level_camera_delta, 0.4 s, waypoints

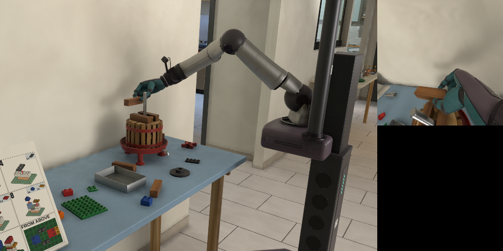R -204 361 1702, -42 61 -67, -83 5 56, 12, tips 16 28 124, 15 66 125, 7 45 63, -11 43 56, -22 42 51. Base. Camera 620, 1 27 96, 100 -5 0

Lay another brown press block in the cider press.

R519516496500500500488t501515496i502485496m500500500r500500500l500500500 B500500500
